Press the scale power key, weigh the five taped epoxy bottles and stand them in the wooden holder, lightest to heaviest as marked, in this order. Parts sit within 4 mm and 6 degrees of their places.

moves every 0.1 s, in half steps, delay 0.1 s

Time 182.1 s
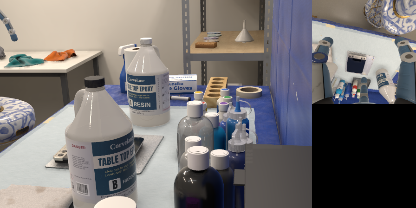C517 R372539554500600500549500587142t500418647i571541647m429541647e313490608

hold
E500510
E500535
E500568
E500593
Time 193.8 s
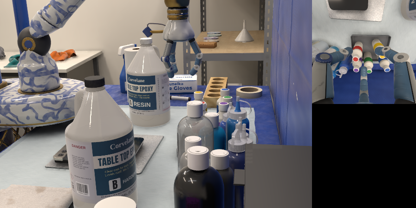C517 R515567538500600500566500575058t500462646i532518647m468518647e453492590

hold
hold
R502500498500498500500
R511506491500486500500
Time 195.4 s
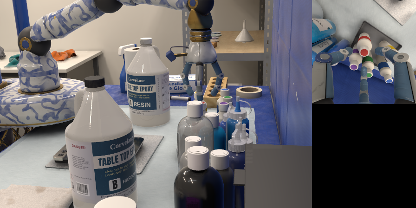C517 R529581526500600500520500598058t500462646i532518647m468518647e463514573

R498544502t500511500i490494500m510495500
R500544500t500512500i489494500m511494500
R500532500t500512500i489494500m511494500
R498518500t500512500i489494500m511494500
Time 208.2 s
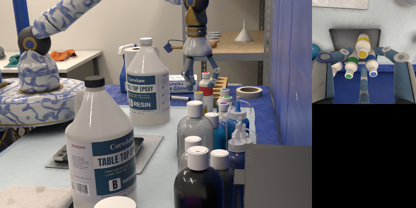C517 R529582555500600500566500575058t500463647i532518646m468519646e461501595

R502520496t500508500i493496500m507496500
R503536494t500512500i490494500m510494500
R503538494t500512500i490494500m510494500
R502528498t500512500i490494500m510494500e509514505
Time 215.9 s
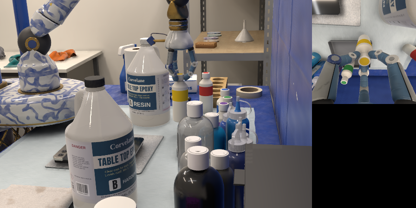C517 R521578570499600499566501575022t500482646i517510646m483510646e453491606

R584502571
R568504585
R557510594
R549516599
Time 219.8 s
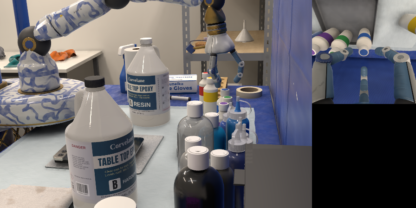C517 R551583560513599496564494577057t500463647i531518647m468518646e467513593

R504546498t500512500i489494500m510494500e509518507
R500532500t500513500i489494500m511494500
R498516500t500514500i489494500m511494500
Rt500511500i490494500m511494500
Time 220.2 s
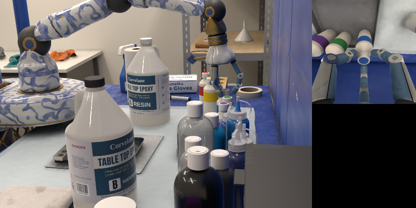C517 R551590559513599496564495577027t500480647i518511647m481511647e469515594

Rt500507497i491495496m508495496
Rt500514492i481489488m518489489
Rt500522485i472483478m528484479
Rt500524486i471483479m529484479
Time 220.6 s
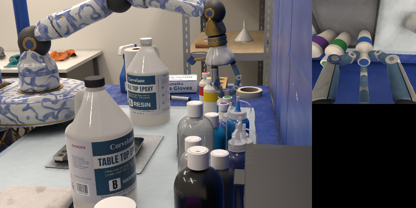C517 R551591559513599496564495577023t500481646i516510646m482510646e469515594

R500496500t500524486i471483479m529484479
R500494500
R500476500i471483478m529483479
R496456498
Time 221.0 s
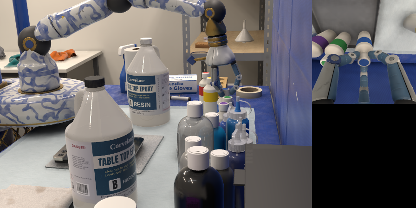C517 R551588559513599496564495577022t500482646i516509646m483510646e469515594

R481442496
R463440490
R432456483
R405478476502502502500
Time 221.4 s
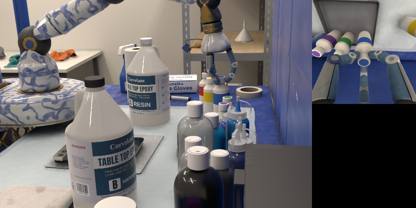C517 R544578558514599496564494577022t500482646i516509646m483510646e463503596

R392492474e441422517
R390496472
R390498472
R388496470
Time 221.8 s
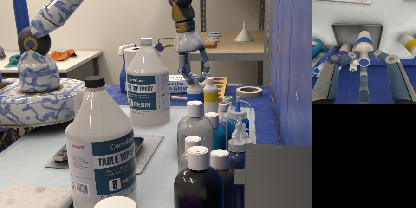C517 R518578552514599497565493576022t500482646i516509646m483510646e449487598

R390496470500502504500
R390496472
R390498472
R390498470e443466496
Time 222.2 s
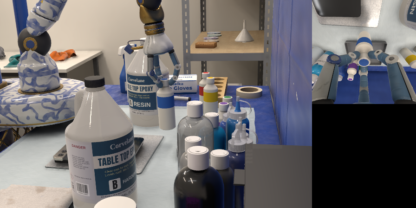C517 R494578546513599497565494576022t500482646i516509646m483510646e435477596

R390496470500502504500e445470496
R392496472
R390498468
R390498470
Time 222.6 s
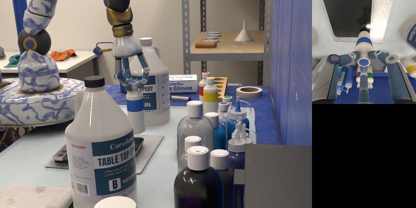C517 R474577541512599497566494575022t500482646i516509646m482510646e422470595

R390498470
R396502471
R417518477500502504500
R442532482
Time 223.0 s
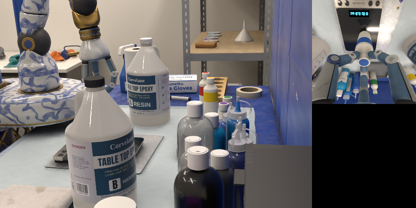C517 R453579536512599497566494575022t500482646i516509646m482510646e411467593

R471534489
R487528495
R496514498
hold
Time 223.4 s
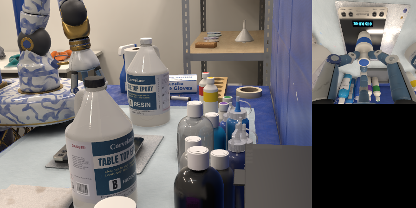C517 R449585535511599497567495574022t500482646i516509646m482510646e414468591

hold
hold
Rt500512494i484490491m516491491
Rt500499500i499500500m501500500
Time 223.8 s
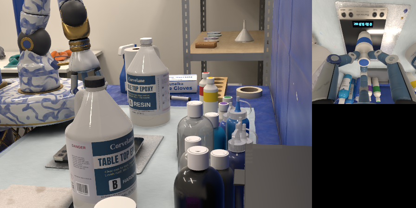C517 R449585535511599497567495574022t500481646i516509646m482510646e414468591

R502498500i501500500m499500500
Rt500499500i501501500m499501500
Rt500499500i501501500m499501500
Rt500498500i502501500m498501500
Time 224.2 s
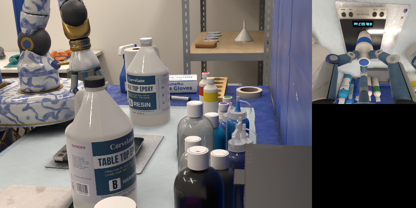C517 R449585535511599497567495574027t500479646i518511646m480511646e414468591

Rt500491500i508505500m492504500
Rt500488500i513507499m491505500
R500500498500500504500
R502500498501500508500i505503500m496503500
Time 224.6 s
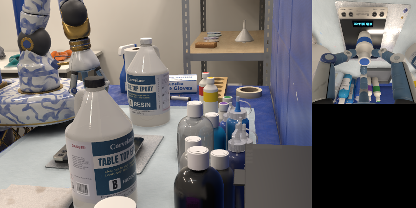C517 R449585534510599497567496574048t500468646i529517646m472515646e415468591

R504498498503500510500
R502498498503500510500
R502498496503500510500
R502498496503500510500
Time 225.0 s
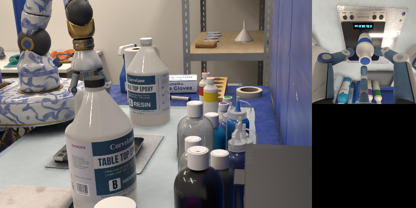C517 R449584534503600499567499574052t500466646i530517646m471517646e419470590

hold
hold
hold
R501500506t500505500i496498500m504497500
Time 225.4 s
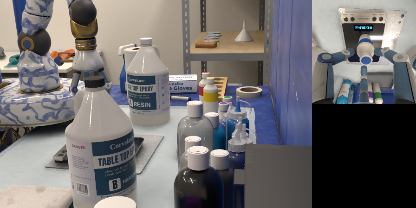C517 R449584534500600500567500574052t500466646i530517646m471517646e420470590

R501498510t500510500i491495500m509495500
Rt500511500i490494500m510494500
R498500502t500511500i490494500m510494500
R500502500t500510500i490494500m510495500
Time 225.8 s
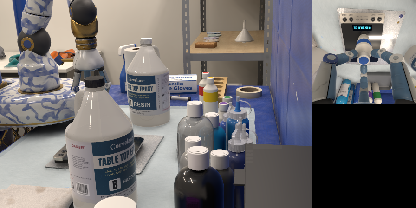C517 R449584535500600500567500574030t500478646i520512646m480511647e419470591

Rt500503499i496498498m504498498
Rt500509495i487493493m513492492
Rt500519488i476486483m524486482
Rt500524486i471483479m529483478
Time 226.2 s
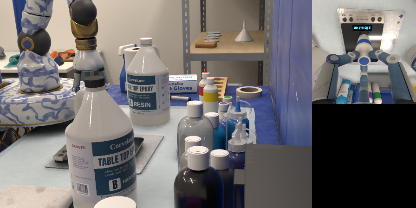C517 R449585535500600500567500574022t500481645i517510645m483510645e420470591

R500496500m528484480
R502478502t500522487i472484480
R511458507
R535450522
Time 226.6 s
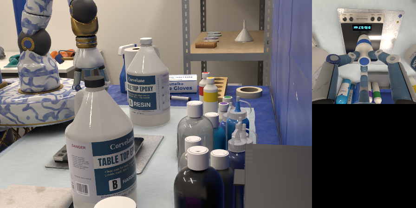C517 R450580536500600500567500574022t500482645i517510645m484510645e417469592

R562452537
R584460549e513502525
R595470554
R599474557
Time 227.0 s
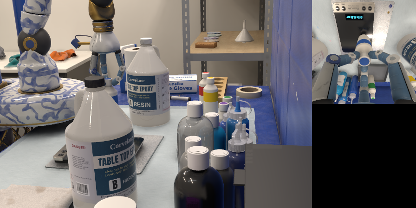C517 R469571546500600500567501574022t500482645i517510645m484510645e418469597

R597476558
R595476558
R595476558
R597476558
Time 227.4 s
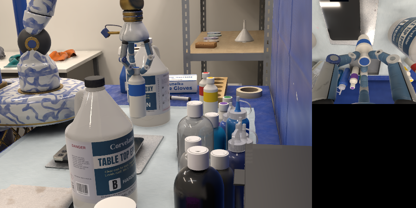C517 R490566558499600500567501574022t500482645i517510645m484510645e427472601

R597476558
R597482558
R597490558e559540526
R599498557500498498500
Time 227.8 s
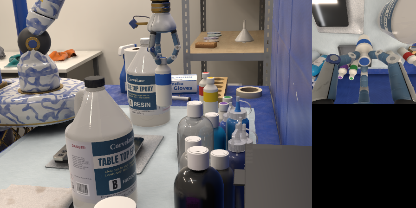C517 R508564569499600500567501574022t500482645i517510645m484510645e439479605

R597506558t500521488m527482480
R590528552500500498500
R584552547
R573572540
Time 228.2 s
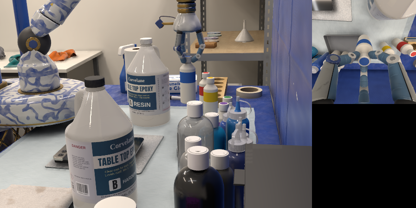C517 R528569581499600499566501575022t500482645i517510645m483509645e453492608

R560584534
R536584520
R517578508
R504558500
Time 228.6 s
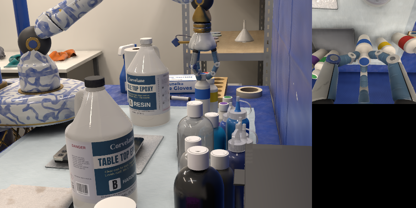C517 R537587586499600500567501575022t500482645i517510645m483509645e462503609

R500534496
R498514498
hold
hold
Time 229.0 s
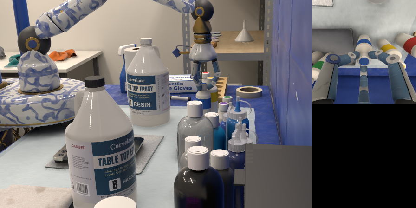C517 R537592585500600500567500575022t500481645i517510645m483509645e463504609

hold
Rt500511495i485491492m515491492
R500500500t500501500i499500500m501500500
Rt500499500i501500500m499500500
Rt500499500i501501500m499501500
Rt500499500i501501500m499501500
Rt500498500i502501500m498501500
Rt500490500i509505500m492505500
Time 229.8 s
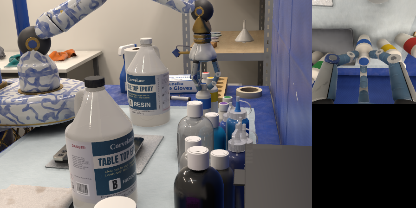C517 R537592585500600500567500575028t500478646i519511645m480511646e463504609

R500496500t500483501i512507501m488508501
R500480500t500487501i511506501
R502462496e494492505
R502452484498500496500t500499500
